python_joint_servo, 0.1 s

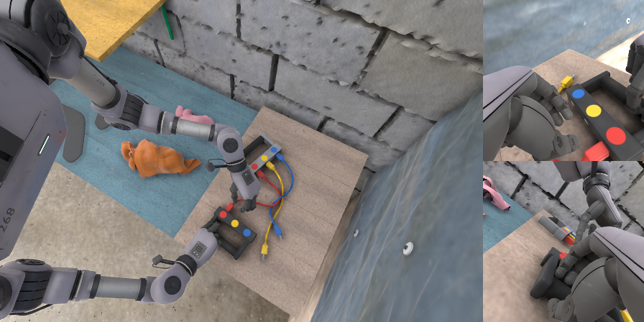R joints -19 -9 75 -112 52 68, 298 26 28, 18 38 -91, 39 82 42, 28, tips 15 25 123, 22 69 126, 5 68 125, -12 43 56, -28 40 51. L joints -6 11 81 -121 60 127, 381 127 65, -15 -32 -94, -79 61 -8, 20, tips 15 -29 125, 22 -64 125, 5 -65 126, -11 -40 66, -27 -38 59. Torso joints 612. Base. Camera 433 -95 917, -7 40 -91, 99 14 -2
right.servo_j([-0.327, -0.151, 1.317, -1.951, 0.915, 1.190])
right.gripper.move(0.028)
right.move_thumb(0.015, 0.025, 0.123)
right.move_index(0.022, 0.069, 0.126)
right.move_middle(0.005, 0.068, 0.125)
right.move_ring(-0.012, 0.043, 0.056)
right.move_little(-0.028, 0.040, 0.051)
left.servo_j([-0.109, 0.198, 1.421, -2.117, 1.049, 2.224])
left.gripper.move(0.020)
left.move_thumb(0.015, -0.029, 0.125)
left.move_index(0.022, -0.064, 0.125)
left.move_middle(0.005, -0.065, 0.126)
left.move_ring(-0.011, -0.040, 0.066)
left.move_little(-0.027, -0.038, 0.059)
torso.move(0.612)
base.move(0.000, 0.000, 0.000)

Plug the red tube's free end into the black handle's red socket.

right.servo_j([-0.385, -0.149, 1.467, -2.010, 0.961, 1.292])
right.gripper.move(0.042)
right.move_thumb(0.015, 0.018, 0.124)
right.move_index(0.023, 0.076, 0.125)
right.move_middle(0.005, 0.074, 0.126)
right.move_ring(-0.012, 0.040, 0.063)
right.move_little(-0.027, 0.038, 0.056)
left.servo_j([-0.091, 0.124, 1.441, -2.239, 0.943, 2.403])
left.gripper.move(0.027)
left.move_thumb(0.015, -0.025, 0.125)
left.move_index(0.022, -0.067, 0.125)
left.move_middle(0.005, -0.068, 0.126)
left.move_ring(-0.012, -0.040, 0.066)
